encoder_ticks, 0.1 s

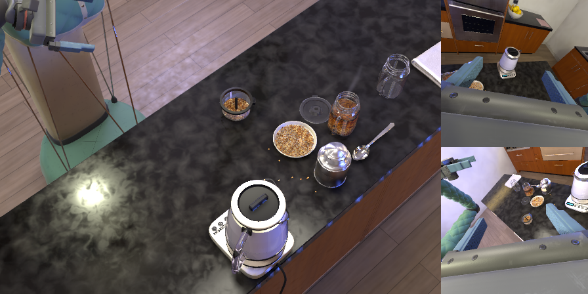R joints 57 32 -12 138 -99 88 39, 559 -103 531, 45 80 -39, 76 -57 -30, 110. L joints 63 49 -15 135 66 -88 -137, 634 240 576, 82 -44 -37, -42 -90 13, 110. Torso joints 764. Camera 1465 -472 1470, -42 34 -84, 65 76 -2
2700,2412,1906,3623,927,3050,2497,110,2761,2605,1873,3587,2799,1047,489,110,764

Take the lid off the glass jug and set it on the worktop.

2701,2414,1859,3595,860,3056,2495,110,2761,2604,1872,3587,2799,1047,489,110,764
